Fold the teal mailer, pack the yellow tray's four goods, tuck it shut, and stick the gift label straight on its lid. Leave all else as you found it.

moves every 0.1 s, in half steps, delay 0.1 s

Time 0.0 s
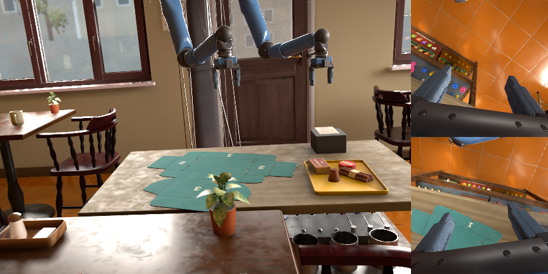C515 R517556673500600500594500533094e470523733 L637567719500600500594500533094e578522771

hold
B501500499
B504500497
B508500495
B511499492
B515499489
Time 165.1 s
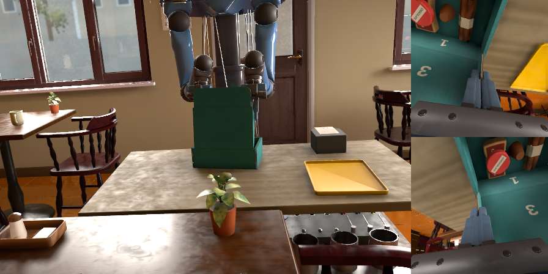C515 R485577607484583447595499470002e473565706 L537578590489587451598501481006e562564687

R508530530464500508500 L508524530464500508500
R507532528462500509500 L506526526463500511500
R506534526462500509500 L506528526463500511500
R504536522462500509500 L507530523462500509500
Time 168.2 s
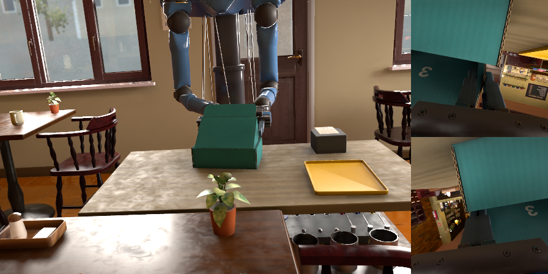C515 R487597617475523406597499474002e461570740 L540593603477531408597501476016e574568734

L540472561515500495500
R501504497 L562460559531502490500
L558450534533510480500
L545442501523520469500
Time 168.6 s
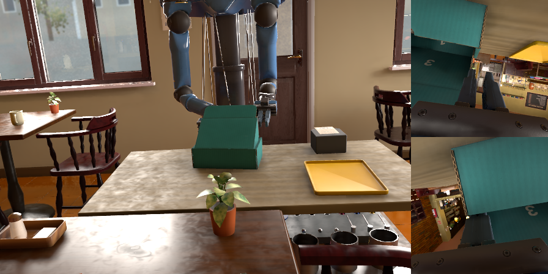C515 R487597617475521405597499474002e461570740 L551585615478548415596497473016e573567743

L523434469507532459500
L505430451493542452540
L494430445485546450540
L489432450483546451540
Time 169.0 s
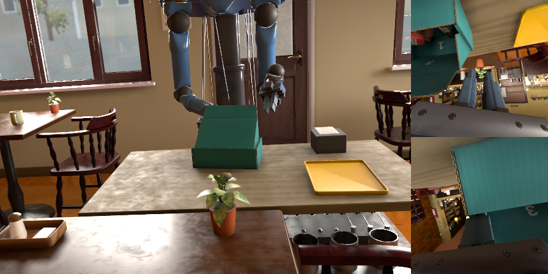C515 R487597617475521405597499474002e461570740 L553570606472555421578465448016e570570725

L472444465487544451540
L450458484494542450540
L427472504498540445540
L408484522502538444530
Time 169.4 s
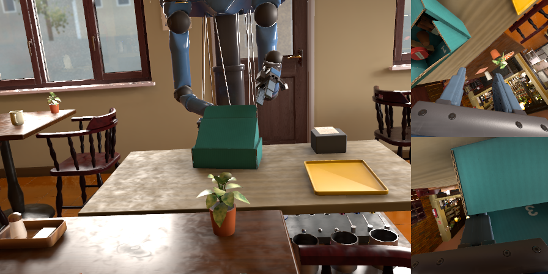C515 R487597617475521405597499474002e461570740 L543560602470562428538438431062e569569709

L399490531504536443500
L399492531504536445500
L413494526504532454500
L435496522503524465500
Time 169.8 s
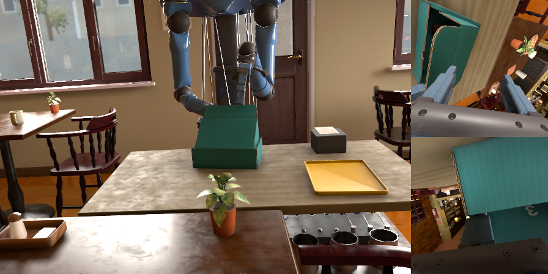C515 R487597617475521405597499474002e461570740 L522558609481575436491434425078e560567699

L467508518501514479500
L493522517
L503526516504500498500
L504522513506500499500
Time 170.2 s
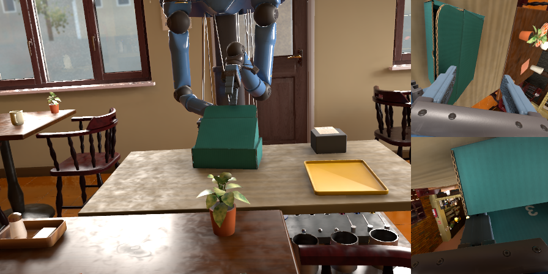C515 R487597617475521405597499474002e461570740 L518561613484577438480436425078e559567701

L504522509508500498500
L503526507510500497500
L503530505510500497500
L502532504511500499500
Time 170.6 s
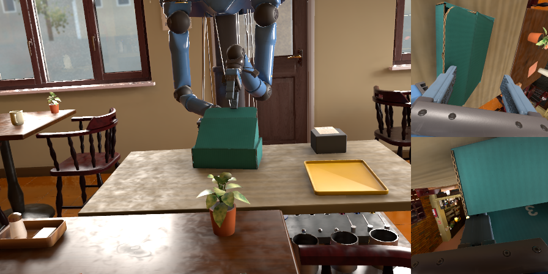C515 R487597617475521405597499474002e461570740 L518566615486581444479442421077e560568701

L501534502510500497500
L499536498508500498500
L500534496
L498532492
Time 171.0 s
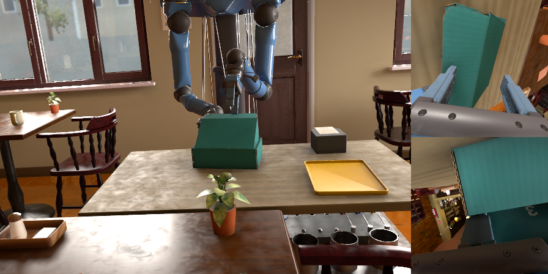C515 R487597617475521405597499474002e461570740 L518573615486585449479447418078e560568702

L497530490500500500500
L498526487
L498522486
L496518487
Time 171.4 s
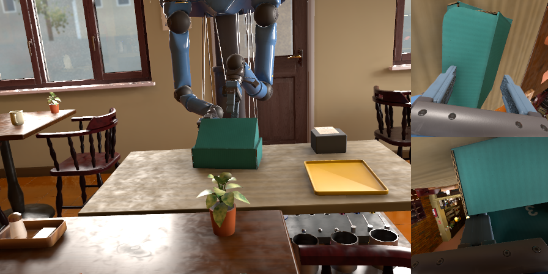C515 R487597617475521405597499474002e461570740 L518578614487585450478448417078e561568703

L497512490
R500502500500500500500 L498508492
L498498496
L502486504
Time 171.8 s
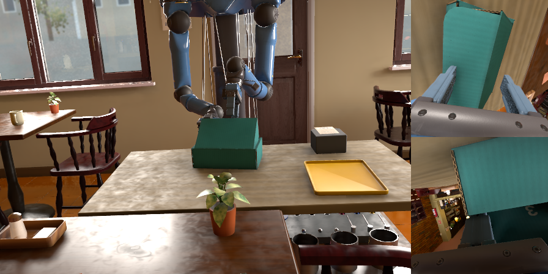C515 R487597617475521406597499474002e461570740 L518580613487585450478448417078e561568703

R500498500503500501500 L501478506
R497496499507498501512 L501476506
R497496499 L500484504
R500498500 L501494502
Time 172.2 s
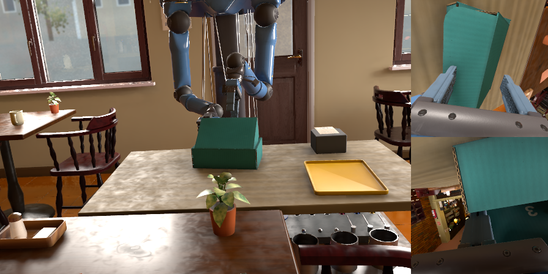C515 R487596617476523406597500475002e461570740 L518575615487585449478447418077e561568702

hold
R501498502502500499500
R505490520512500497500
R508482545522500494500
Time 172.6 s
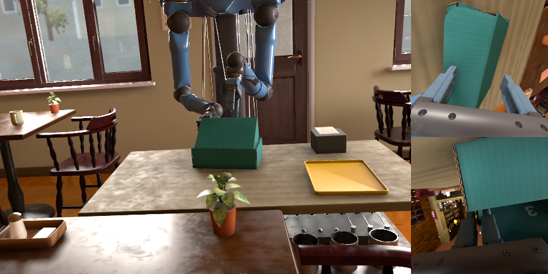C515 R487596619476527407597500475014e460570741 L518575615486585449479447418078e561568702

R481478543535502490500
R441480526546502489500
R433480508547492491496
R456480483535470499500
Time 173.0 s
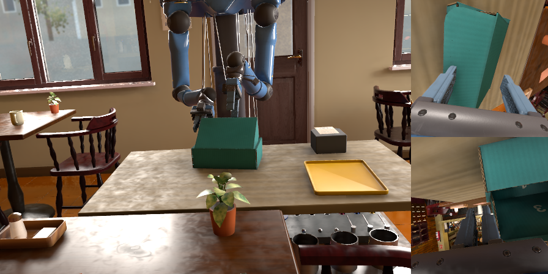C515 R478591625480556419597501477014e460569746 L518575615486585449479447418077e561568702

R479476461525450506500
R491474449520440510500
R496474444519436511497
R497474444517434512500
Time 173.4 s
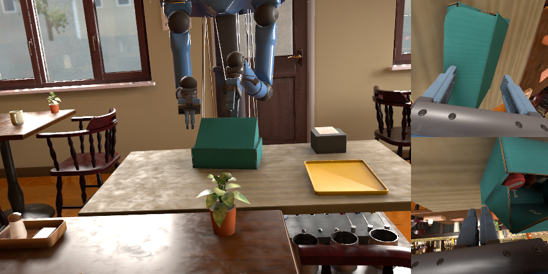C515 R475586615509569428598508519003e464570733 L518575615486585449479447418078e561568702

R498474445517434512497
R507484441519434511500
R521496437519434511500
R543516428518440509500
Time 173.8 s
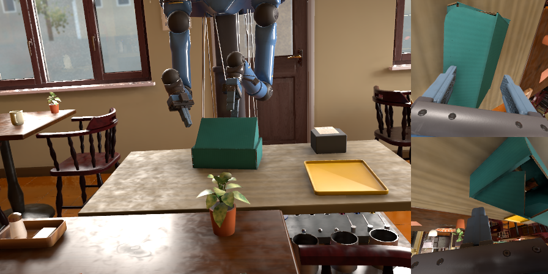C515 R476582602534579449575509565000e462565706 L518575615487585449479447418078e561568702

R563534423515446508500
R564540429512452507500
R556536440512460507500
R551534444510464506500
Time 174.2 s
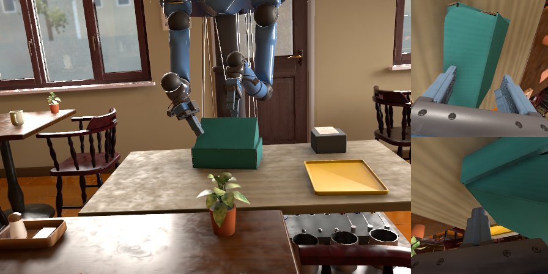C515 R489590586545586474545504589000e463552681 L518575615487585449479448418078e561568702

R544530452507470505500
R536526460507474505500
R528518471504480505500
R514508487
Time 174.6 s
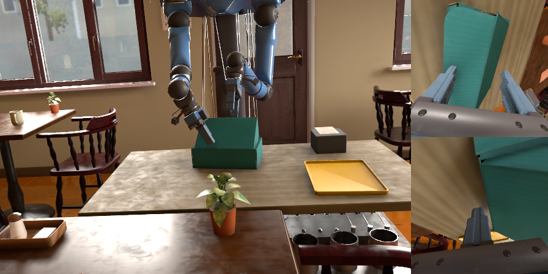C515 R498595577546588488526500597000e467535664 L518575615487585449479448418078e561568702

hold
hold
hold
R513530500
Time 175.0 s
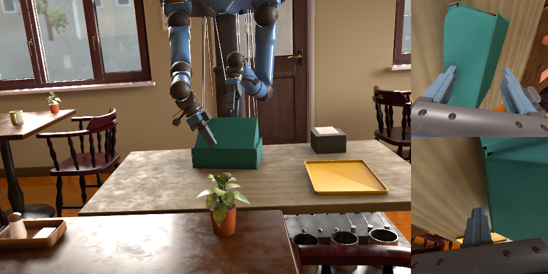C515 R498595577546588488525500597000e467535663 L518575615487585449479447418078e561568702

R527554500 L501502497
R525546506 L500502496
R515526508 L500502496
R506512508 L498514492502500499500
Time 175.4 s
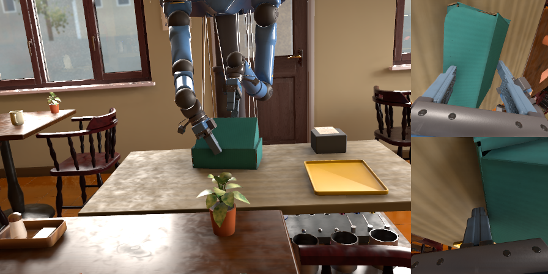C515 R502605578546588488525500597000e470533663 L518575614486585449479448418078e561568702

L497528488508500498500
L494536483515500495500
L495538480522500494500
R501504502 L495536480524500495500
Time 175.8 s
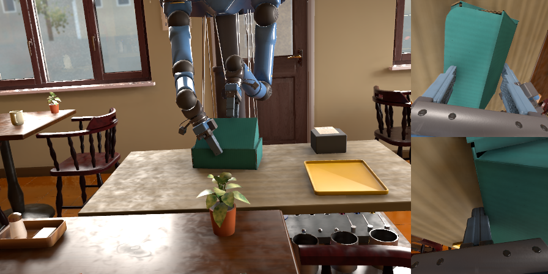C515 R502605578545588488525501597000e470534663 L518582612489591460477458412078e558566697

L495534480523500493500
L494530478517500494500
L494526478510500497500
L495524480506500499500
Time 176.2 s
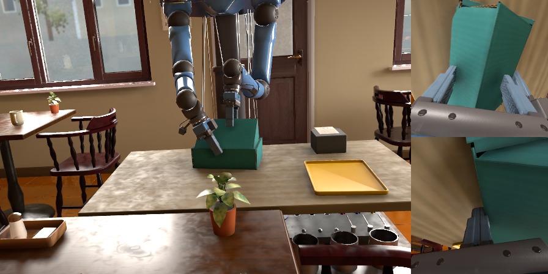C515 R502605578545588488525500597000e470534663 L517589608493596473475472407078e555563688

L497522484504500500500
L497524490504500498500
L498524496504500498500
L500520500504500500500
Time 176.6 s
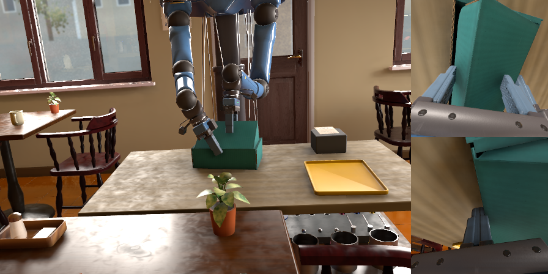C515 R503605578545588488525500597000e470534663 L516593606494597478475477406078e554562686

L501516502504500500500
L501516502
hold
hold
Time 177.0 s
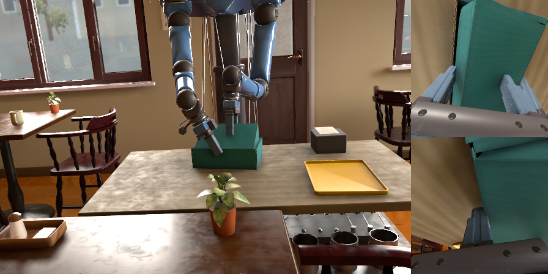C515 R503605579545588487525501597000e470534663 L516595606494597478475478406078e554563686

hold
L501514506513498496500
L504518513523498493500
L505522515528500493500
